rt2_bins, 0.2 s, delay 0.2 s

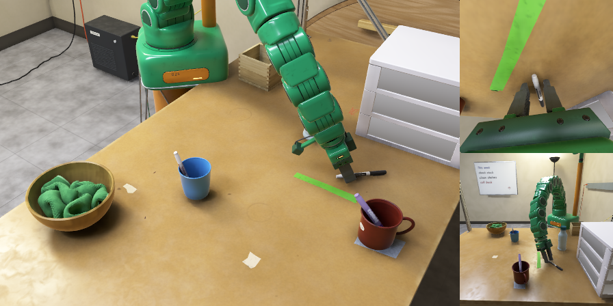R 716 412 769, 2 44 -90, -100 5 0, 30. Camera 1558 -22 1568, -77 11 -63, 16 99 -1

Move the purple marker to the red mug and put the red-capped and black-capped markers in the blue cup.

0 128 128 128 128 128 128 254
